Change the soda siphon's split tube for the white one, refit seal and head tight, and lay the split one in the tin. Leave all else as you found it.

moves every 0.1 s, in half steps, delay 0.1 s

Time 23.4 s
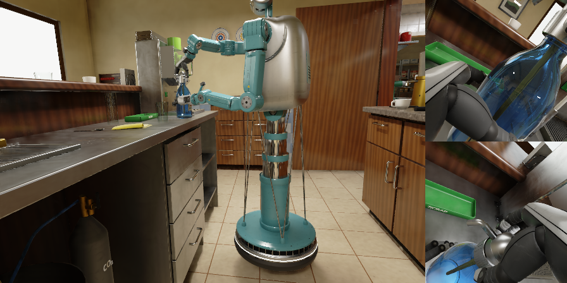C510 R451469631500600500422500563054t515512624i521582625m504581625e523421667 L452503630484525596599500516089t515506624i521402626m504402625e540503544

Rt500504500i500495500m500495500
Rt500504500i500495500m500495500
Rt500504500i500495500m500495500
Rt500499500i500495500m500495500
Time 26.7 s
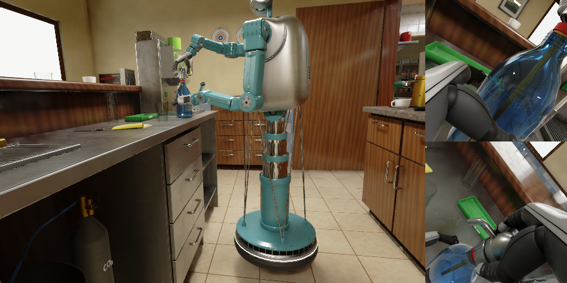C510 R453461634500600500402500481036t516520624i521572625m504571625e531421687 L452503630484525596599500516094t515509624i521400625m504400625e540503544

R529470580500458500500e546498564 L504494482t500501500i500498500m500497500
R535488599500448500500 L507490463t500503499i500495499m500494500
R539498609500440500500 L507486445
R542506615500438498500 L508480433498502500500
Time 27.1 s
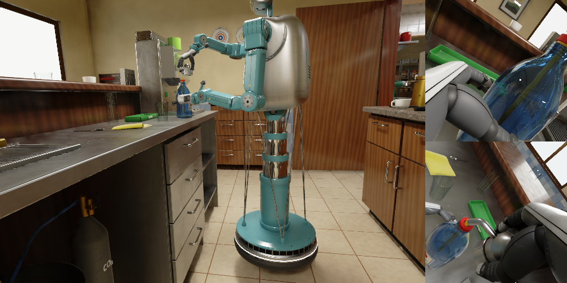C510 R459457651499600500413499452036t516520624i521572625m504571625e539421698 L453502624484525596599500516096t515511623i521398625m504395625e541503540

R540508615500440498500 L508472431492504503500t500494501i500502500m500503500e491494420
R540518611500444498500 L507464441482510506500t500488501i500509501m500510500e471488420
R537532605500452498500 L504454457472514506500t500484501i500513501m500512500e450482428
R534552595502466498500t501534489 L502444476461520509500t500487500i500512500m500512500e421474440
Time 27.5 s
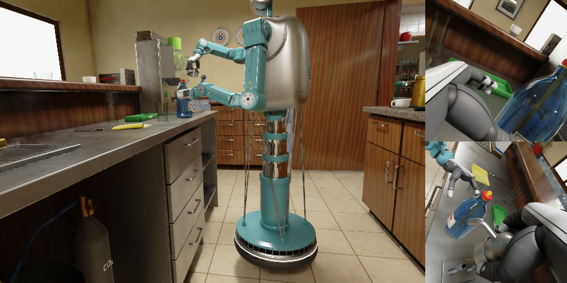C510 R468460677499600500443499418036t516520624i521572625m504571625e548429707 L455494610489536593599505510082t515501624i521404626m504403625e536500521

R531572586502478500500 L499438488453526510500t500488500i500511500m500512500
R526592574 L498436496449528512500t500487500i500511500m500512500
R521606560500496498500 L498436498447528513500t500492500i500511500m500512500
R516614545e514546501 L500436500445528513500t500495500i500504500m500505500
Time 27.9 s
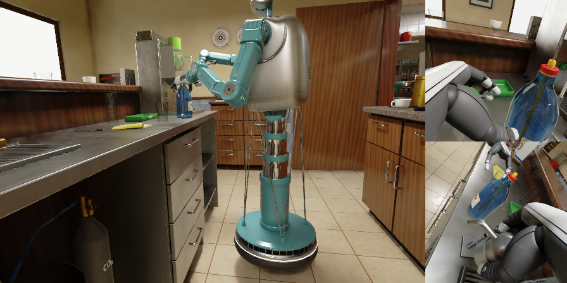C510 R474479693500600500452500412036t514520624i521571625m504571625e552438710 L455482608501567574598513487053t515486624i521419626m504417625e512491515

R511618529e508546495 L500436502445528513500t500498500i500504500m500505500
R505622516e501552486 L497436514445528513500t500495500i500504500m500502500
R500622504e492552477 L495436531447528511500t500499500i500502500m500502500
R498610500e488542473 L491434555447526511500t500496500i500504500m500502500
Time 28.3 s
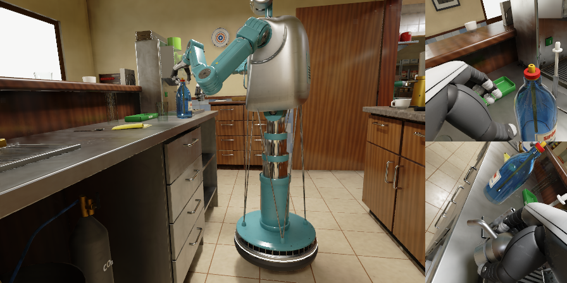C510 R475502697500600500452500412036t514520624i521571625m504571625e553446708 L455471609505589546593513465045t515483624i521423626m504422625e493479520

R500592500t504534489m500488496 L488434575449526512500t500501500i500499500m500501500
R500564502 L489436585455522512500i500499500
R500540500 L489446583463518509500
R500522498 L491460565475514508500
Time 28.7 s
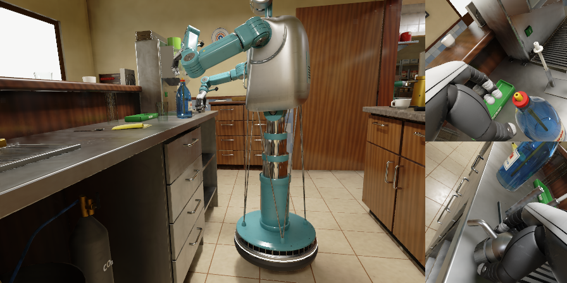C510 R475519698500600500452500412036t514520624i521572625m504571625e550454702 L453459623503599511585504447045t515483624i521423626m504423625e476459544

R500510498t503526493i499483496m501491497 L496474543484510505500
R500502500t501509499i500494499m500497499 L498488520
R500500500t500499500i500501500m500501500
Rt499499500i500501500m500501500
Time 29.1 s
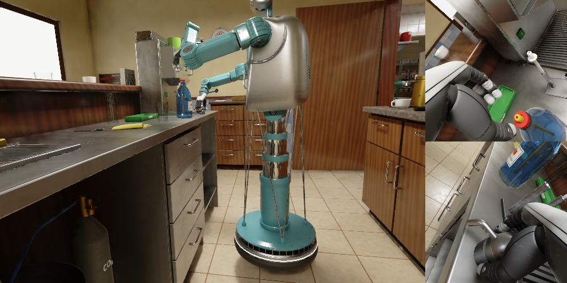C510 R475522697500600500452500412038t515519625i521572625m504572625e549455701 L452454631500600500581500442045t515483624i521423626m504423625e474449557

Rt500499500i500502500m500502500
Rt500499500i500502500m500502500
Rt500495500i500505500m500505500
Rt500491499i500508500m500509500
Rt500494500
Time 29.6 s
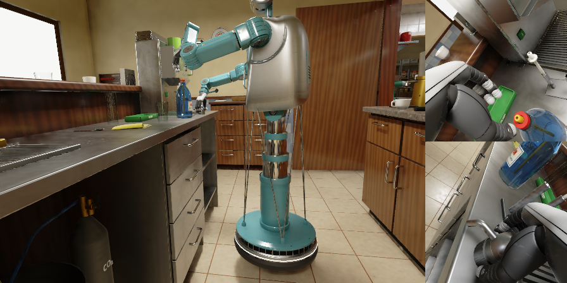C510 R475522697500600500452500412044t514516625i521576626m504575625e549455701 L452454631500600500581500442045t515483624i521423626m504423625e474449557

Rt501498500
Rm500501500
hold
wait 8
L500506500t500499500i500501500m500501500
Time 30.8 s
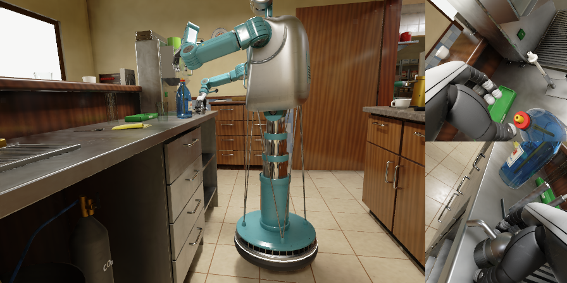C510 R475522697500600500452500412056t515511624i521582626m504582625e549455701 L452454631500600501581500442045t515483624i521423626m504423625e474449557

R500498500 L502516500
R500488500 L502530502498500500500
R500474500 L502540502
R500450500 L502546502
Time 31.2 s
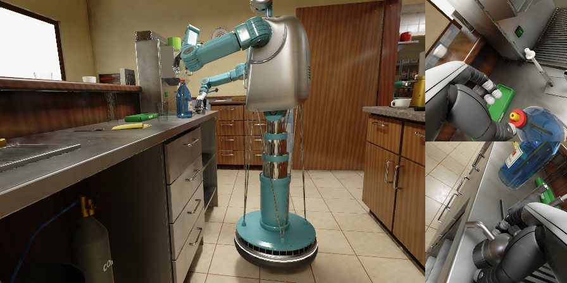C510 R475519697500600500452500412056t515511624i521582626m504582625e550454702 L452460631500600500581500442044t515483624i521424626m504424625e475452556

R500426500t500503500i500497500m500497500 L502546500
R500404500t500509500i500492500m500491500 L500536500
R500388500t500512500i500488500m500488500 L500526500t500498500i500504500m500503500
R500380500t500511500i500488500m500488500e512442523 L500514500t500495500i500506500m500505500
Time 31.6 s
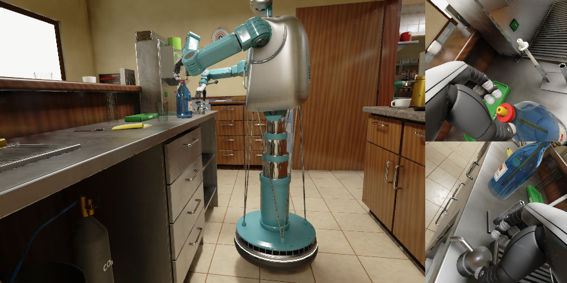C510 R475503697500600500452500412046t515516625i521577626m504577625e552449707 L452467631500600500581500442044t515483624i521424626m504424625e476456554

R502378500t500509500i500494500m500495500 L500506500i500506500m500505500
R502378500t500503500i500495500m500496500 Lt500496500i500506500m500505500
R500382500t500503500 Lt500496500i500506500m500505500
R500394500t500503499i500496499m500497499 L500500500t500496500i500506500m500505500
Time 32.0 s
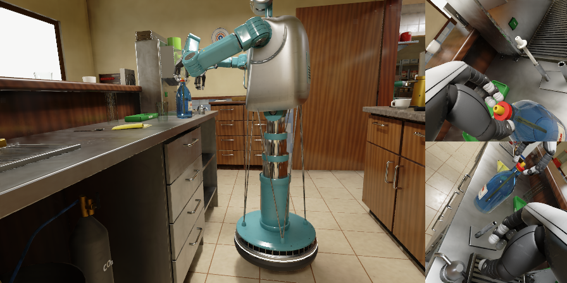C510 R475474697500600500452500412027t515525625i521567626m504567626e553435711 L452469631500600500581500442030t515477624i521432626m504431625e476457554

R500410500t500502500i500499500m500499500 Lt500496500i500506500m500505500
R500434500 Lt500495500i500506500m500505500
R500458500i500501500 Lt500501500i500501500m500505500
R498480500 Li500501499m500505500
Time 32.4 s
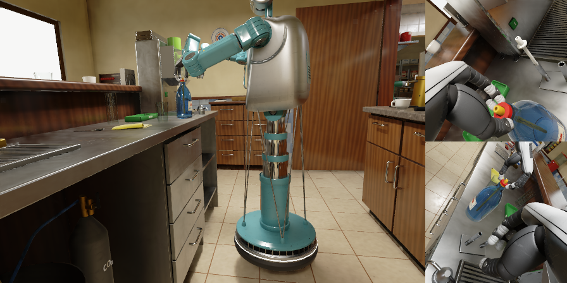C510 R476460697500600500452500412024t515527624i521566626m504566625e552429710 L452468631500600500581500442024t515475625i521436626m504436625e476457554

Lm500505500
R500500500 Lt500493499i500506499m500500499
Lt501487497i500509498m500500498
Lt501486497m500500499
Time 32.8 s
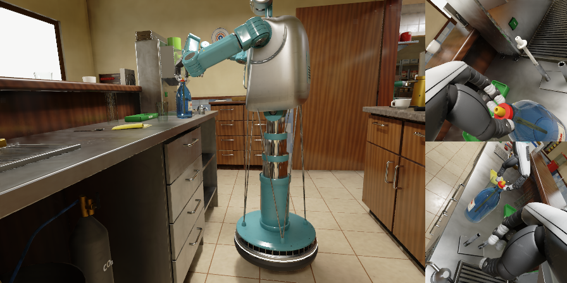C510 R475458697500600500452500412024t515527625i521566625m504566625e551427710 L452469631500600500581500442022t515475625i521438626m504438625e476457554

Lm500502500
Lt501489498m500503500
Lm500503499
Li499509498
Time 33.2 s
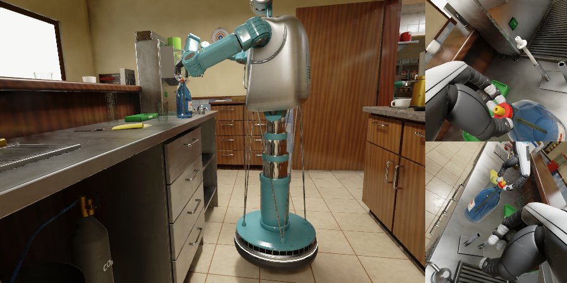C510 R475458697500600500452500412024t515527625i521566625m504566625e551427710 L452468631500600500581500442022t515475624i522437626m504438625e476457554

L500494500
L500488500
L500476500t502488497i499509497
R500500496500502500500 L500466500
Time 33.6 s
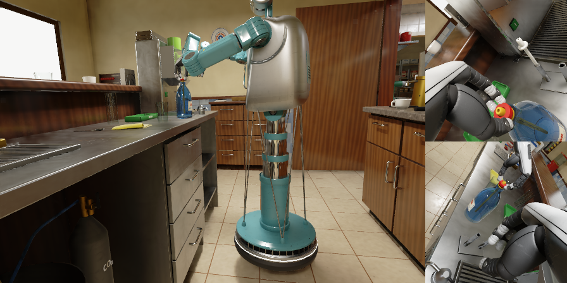C510 R475458697500600500452500412024t515527625i521566625m504566625e551427710 L452467631500600500581500442022t515475625i521438626m504439625e476457554

R495498484500506500500e508494503 L501458494t502487497i500510497
R489498469500512502500t500501500i500501500 L503456484t501487497
R479498444500524502500i500499500m500499500 L505464459e483470465
R471498420500536500500 L507476437i499511496e478466430
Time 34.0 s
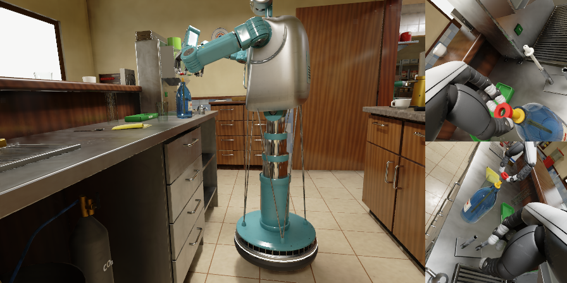C510 R474458693499600500446500416024t515528625i521566625m504566625e552427710 L453458628500600500581500442021t515474624i522438626m504439625e475452555

R463496395498544500500 L510494409t502486497e483468393
R458494379498550502500 L513508395t502485497m501503499e496484380
R457494371498554504500 L513512397e509502389
R457494371498554504500 L512514409e516510406
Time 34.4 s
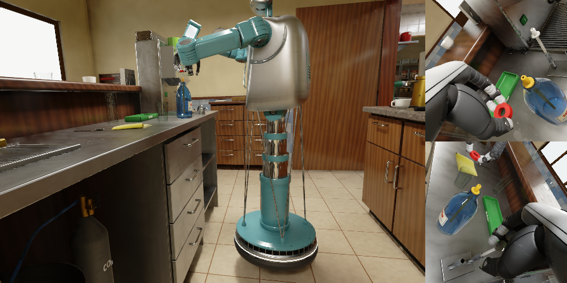C510 R464457667499600500418499442022t515528625i521565625m504566625e548424707 L455458607499600500581501442021t515474625i522438626m504438625e472447530

R455494373498554502500 L508510433
R455494375498554502500 L504508457
R460494387498548504500 L502504480
R466496405498542504500
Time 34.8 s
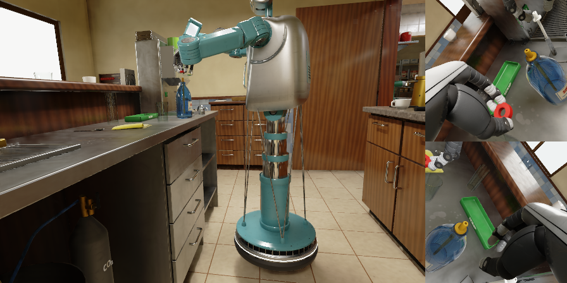C510 R456456643498600500404498473022t515528625i521565625m504566625e539420698 L456459596500600500581500442021t515474625i522438626m505438625e475448520

R474498432498530502500
R484498457500520502500
R492498479
hold
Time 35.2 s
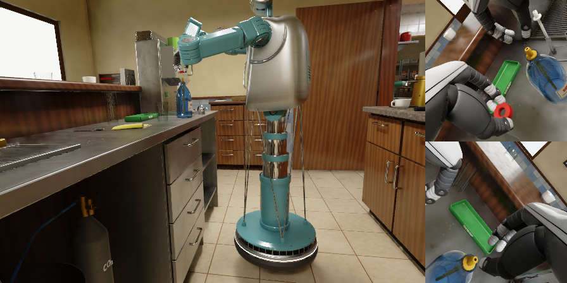C510 R451455630496600500400496492022t515528625i521565625m504566625e529416683 L456459596500600500581500442021t515474625i522438626m505438625e475448519

hold
hold
R502508500t500503499m500499499
R502514500498500500500i500499500
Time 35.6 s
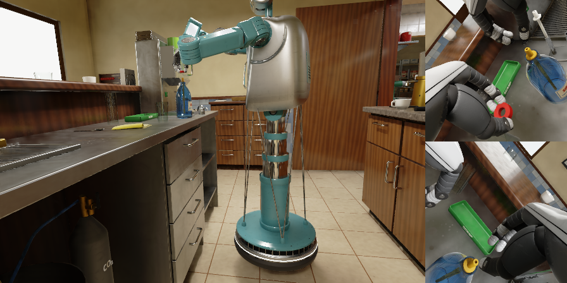C510 R451456630496600500400496492022t515529624i521565625m504565625e529417683 L456459596500600500581500442021t515474625i522438626m505438625e475448519

R502524500t500502500m500499500
R504532502t500501500 Lt503485496i499512496
R504536500
R502536498t500499500
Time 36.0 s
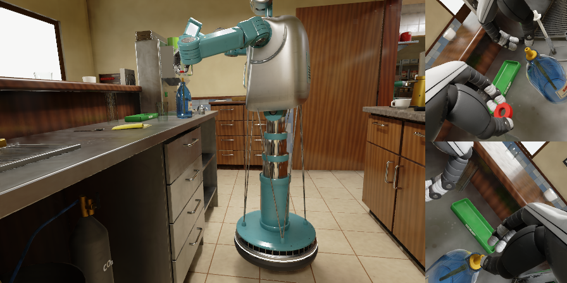C510 R452461630496600499400496492019t516531624i521564625m504564625e530419684 L456459596500600500581500442021t515474625i522438626m505438625e475448519

R502530500
R500522500e500504502
R500514500
R500508500
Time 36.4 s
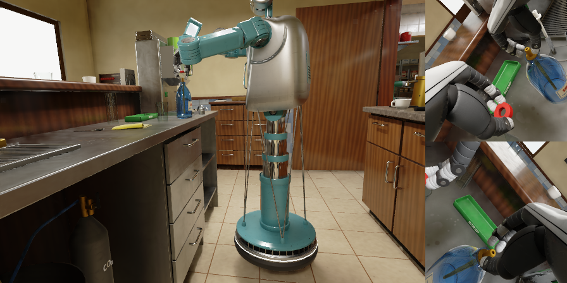C510 R452467630496600499400496492019t515530624i521564625m504564625e530422685 L457459596500600500581500442021t516474625i521438626m505439625e475448519

hold
hold
Rt500502500i500498500m500497500
Rt500504500i500496500m500495500
Ri500496500m500495500
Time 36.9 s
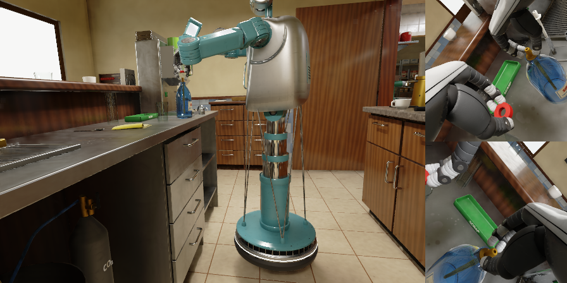C510 R452467630496600499400496492017t516531624i521563625m504563625e530422685 L457459596500600500581500442021t516474625i521438626m505439625e475448519

Rt500504500i500496500m500495500
Rt499504500i500496500m500495500
Ri500496500m500495500
Rt500504500i500495500m500495500
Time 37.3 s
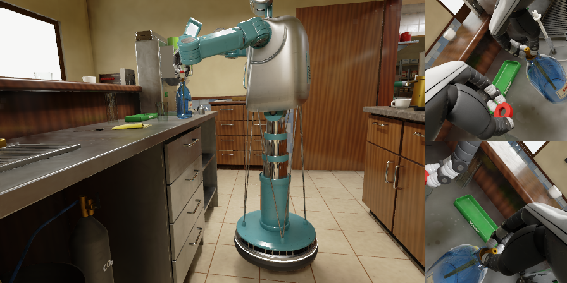C510 R452467630496600499400496492007t515535624i521558625m504556626e530422685 L457459596500600500581500442021t516474625i521438626m505439625e475448519

Rt500499500i500495500m500500499
Rt500502499i500499499m500499499
Rt500503499i500500499
hold
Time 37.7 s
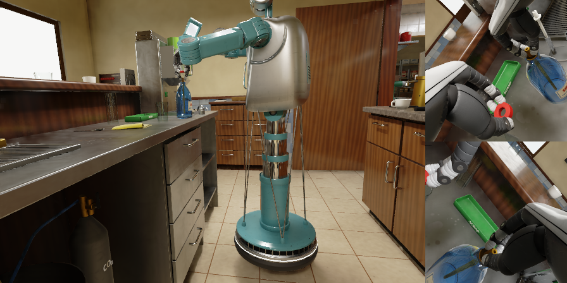C510 R452467630496600499400496492006t515535624i521556625m504555625e530422685 L457459596500600500581500442021t516474625i521438626m505439625e475448519

hold
R500490500
R500478500
R500462500
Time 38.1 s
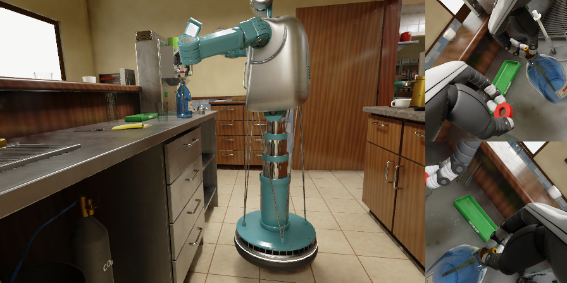C510 R452465630496600499400496492006t515536624i521557625m504556625e530421685 L456459596500600500581500442021t516474625i521438626m505439625e475448519

R500448498
R500432498
R500418500
R500402502
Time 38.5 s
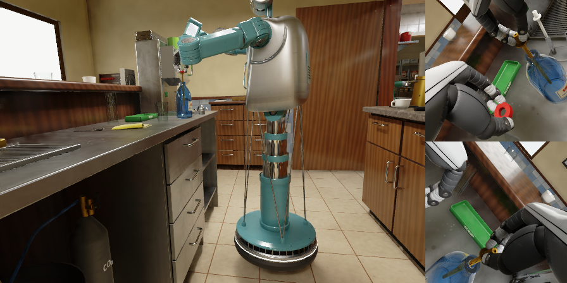C510 R452454630496600499400496492006t515536624i521557625m504556625e530417684 L456459596500600500581500442021t516474625i521438626m505439625e475448519

R498392502e504440480
R500390500e504438474
R500394502500502498500e506446471
R501404514500504498500e510450477
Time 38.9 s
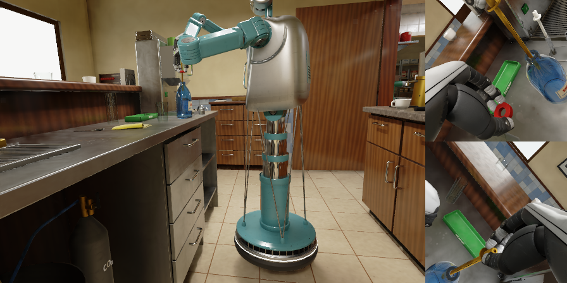C510 R452431630496600499400496493006t515536624i521557625m504556625e531405680 L457459596500600500581500442021t516474625i521438626m505439625e475448519

R502416528500506500500e513458487
R506434548500508500500
R507452564500512500500
R509472584502516500500
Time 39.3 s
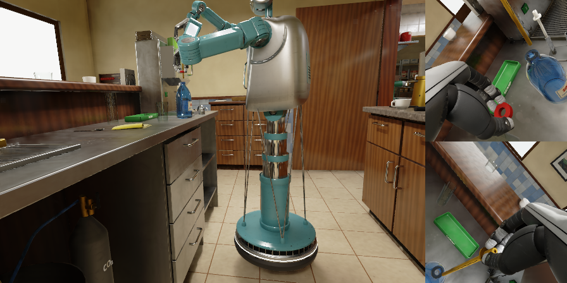C510 R453414639497600499400497499006t515536624i521557625m504556625e534396679 L456459596500600500581500442021t516474625i521438626m505439625e475448519

R512492595502518500500
R512512599500520500500
R512528591500518500500e529514556
R510544575500514500500 Li499513496m500502500
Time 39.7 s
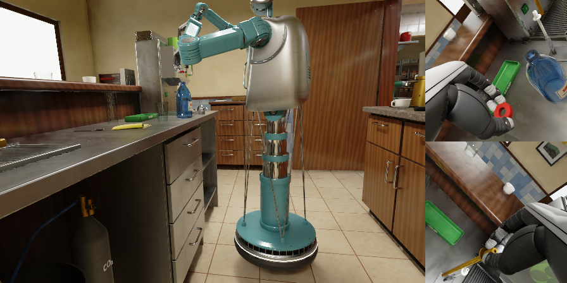C510 R456415660497600500401497513006t515536624i521557625m504556625e540398690 L457459596500600500581500442021t516474625i521438626m505439625e475448519

R509554557500512500500
R505568540502508498500
R502576524502504498500
R501578510500502500500
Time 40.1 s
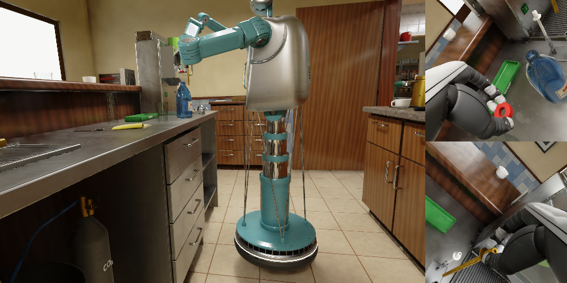C510 R457429669497600501402497519006t515536624i521557625m504556625e543405698 L457459596500600500581500442021t516474625i521437626m505438626e475448519

R500574502
R500562500
R500550500e505516510
R500536498e503510506
